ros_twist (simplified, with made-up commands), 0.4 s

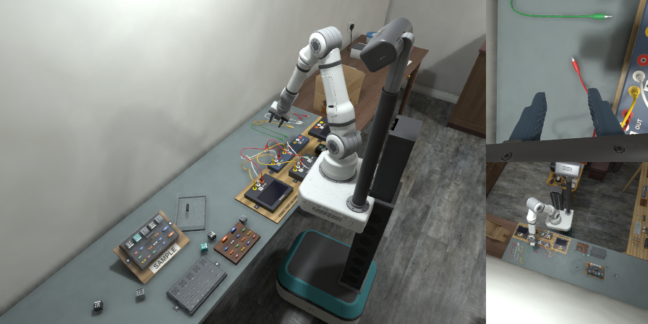R 467 -187 204, 37 -12 -92, -93 -12 -36, 44. Base. Camera -178 1125 1279, 40 -61 -68, -85 -52 -4

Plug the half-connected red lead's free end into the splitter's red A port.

twist: {linear: {x: 0.051, y: -0.006, z: -0.143}, angular: {x: -0.52, y: 0.31, z: -0.27}}
gripper: {position: 0.044}
cmd_vel: {linear: {x: 0.000, y: 0.000}, angular: {z: 0.000}}
